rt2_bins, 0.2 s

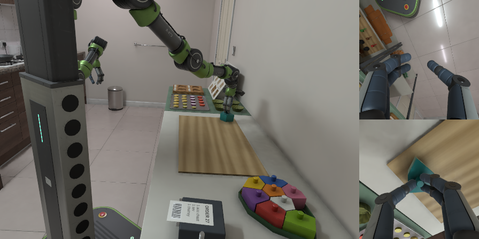R 747 -317 916, -10 -2 -99, -98 -17 10, 6, tips 0 -13 145, 12 10 147, -12 9 147. L 348 414 1012, 2 -10 -99, -18 98 -10, 31, tips 0 25 145, 12 -24 146, -12 -24 146. Base. Camera -536 -914 1353, 75 56 -35, 61 -79 6

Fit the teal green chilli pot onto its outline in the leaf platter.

0 120 121 152 128 128 126 255 128 128 128 128 128 128 128 128 128 128 128 128 128 128 128 192 128 128 128 128 128 128 128 128 128 128 128 128
